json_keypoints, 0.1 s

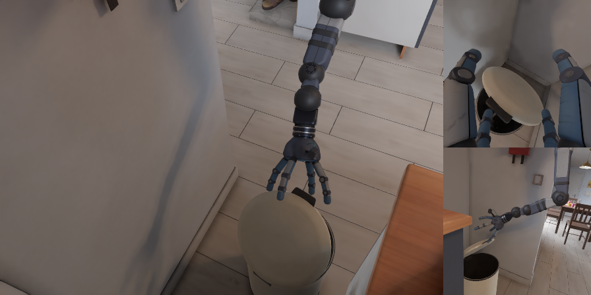R 327 -137 757, 75 -25 -61, -55 -75 -37, 150, tips 0 -86 147, 86 0 147, 0 86 147, -86 0 146. Base. Camera 795 -302 1682, -58 -2 -82, 11 99 -10
{"arm": {"points": [236.8, -107.2, 830.0, 374.0, -73.5, 788.9, 280.8, -200.9, 725.5], "thumb": [0.0, -85.9, 146.6], "index": [85.7, 0.0, 146.7], "middle": [-0.2, 86.3, 146.6], "ring": [-86.4, 0.0, 146.5]}, "base": [0.0, 0.0, 0.000]}

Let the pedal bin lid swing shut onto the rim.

{"arm": {"points": [212.8, -95.0, 863.0, 350.0, -61.3, 822.3, 257.0, -188.7, 758.6], "thumb": [0.0, -85.8, 146.7], "index": [85.6, 0.0, 146.8], "middle": [0.0, 86.1, 146.7], "ring": [-85.6, 0.0, 146.8]}, "base": [0.1, 0.2, 0.000]}
